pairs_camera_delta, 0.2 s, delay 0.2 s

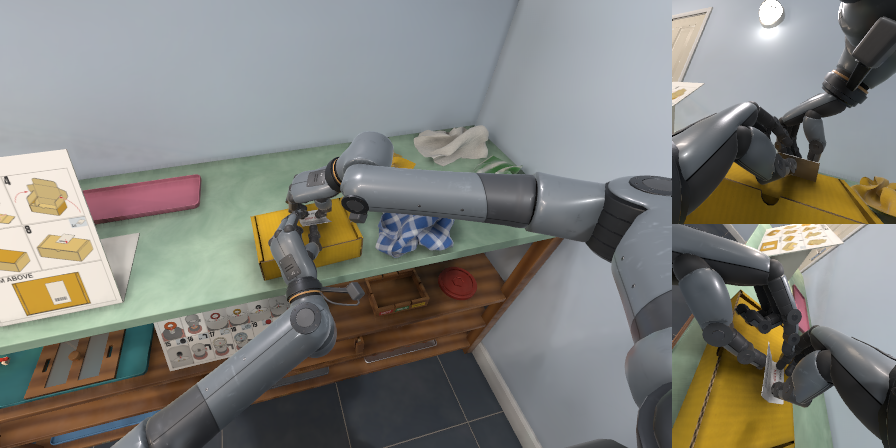R -57 -25 697, -3 42 91, -99 -15 3, 19, tips 16 28 124, 25 64 124, 6 64 125, -14 64 121. L -60 -2 646, 17 -51 84, 67 69 28, 8, tips 16 -28 123, 25 -62 124, 6 -44 75, -13 -40 66. Base. Camera 1395, 0 -68 -73

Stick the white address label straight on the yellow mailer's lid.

R: position x=+2 y=+6 z=+9 rotation rx=-0.4 ry=+0.1 rz=+0.0 grip=+2 thumb thumb_x=+2 thumb_y=-2 thumb_z=+1 index index_x=+0 index_y=-1 index_z=+0 middle middle_x=+0 middle_y=+0 middle_z=+0 ring ring_x=+0 ring_y=+0 ring_z=+0 | L: position x=+3 y=+1 z=-1 rotation rx=-0.2 ry=+0.1 rz=+0.0 grip=-4 thumb thumb_x=+1 thumb_y=-4 thumb_z=+0 index index_x=+0 index_y=+0 index_z=+0 middle middle_x=+0 middle_y=+0 middle_z=+0 ring ring_x=+0 ring_y=+0 ring_z=+0 | base forward=+0 left=+0 turn_left=+0.0
